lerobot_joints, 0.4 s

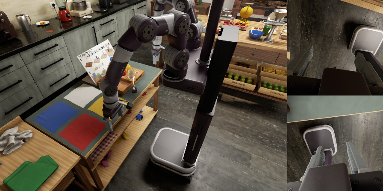R joints 15 31 34 114 28 1 -42, 335 -257 226, 1 0 -100, -1 -100 0, 50. L joints 56 7 67 73 0 32 -56, 261 487 278, 0 0 -100, 0 -100 0, 94. Torso joints 866. Base. Camera -115 919 931, 33 -68 -66, -90 -43 -2
{"right_j1.pos": 14.9, "right_j2.pos": 31.2, "right_j3.pos": 33.6, "right_j4.pos": 114.0, "right_j5.pos": 27.8, "right_j6.pos": 0.9, "right_j7.pos": -42.3, "right_grip.pos": 53, "left_j1.pos": 55.9, "left_j2.pos": 7.4, "left_j3.pos": 67.0, "left_j4.pos": 73.3, "left_j5.pos": -0.1, "left_j6.pos": 32.4, "left_j7.pos": -55.8, "left_grip.pos": 100, "t1.pos": 866.5, "forward.pos": 0.0, "left.pos": 0.0, "turn_left.pos": 0.0}

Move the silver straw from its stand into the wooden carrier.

{"right_j1.pos": 15.1, "right_j2.pos": 30.8, "right_j3.pos": 34.1, "right_j4.pos": 113.8, "right_j5.pos": 27.8, "right_j6.pos": 0.9, "right_j7.pos": -42.5, "right_grip.pos": 53, "left_j1.pos": 56.0, "left_j2.pos": 7.0, "left_j3.pos": 67.2, "left_j4.pos": 73.6, "left_j5.pos": 0.0, "left_j6.pos": 32.2, "left_j7.pos": -56.0, "left_grip.pos": 100, "t1.pos": 866.5, "forward.pos": 21.7, "left.pos": 29.3, "turn_left.pos": -4.8}
